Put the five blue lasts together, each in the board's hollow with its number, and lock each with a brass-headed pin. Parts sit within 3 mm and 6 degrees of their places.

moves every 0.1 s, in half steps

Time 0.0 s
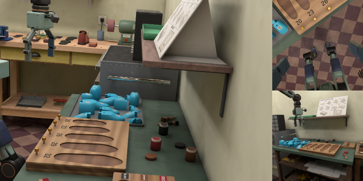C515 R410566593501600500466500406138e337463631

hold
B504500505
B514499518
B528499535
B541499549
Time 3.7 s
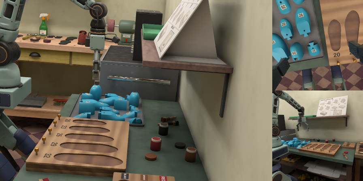C515 R464587626502600500512500401138e381482631

R541526577498458495500
R550530587499452493460
R552530595499448493460
R553530598499446493460
R554532596500448491460
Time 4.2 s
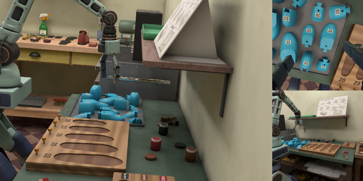C515 R478595651508600500556496417114e393486634

R554532596500448491460
R554532596500448491460
R554532596500448491473
R552534595500448491500
R553534594498448490500
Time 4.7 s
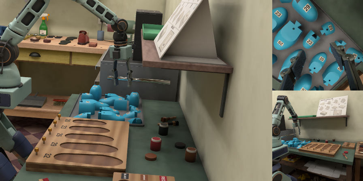C515 R492604677514599505588490454065e409495641

R553534594498448490500
R551538593498450490500
R546538581498456490500
R539536567500462491500
R528530544499474493500
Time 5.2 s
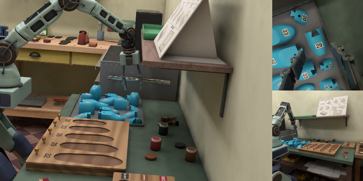C515 R504614699518598509598483493065e424508649

R515524525500486496500
R507514510
hold
hold
hold
hold
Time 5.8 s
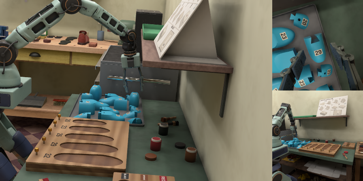C515 R506616701519598509598481497065e426511651

hold
R501512503499500502500
R505528504498498504500
R506548505495498511500
R505556503491500518500
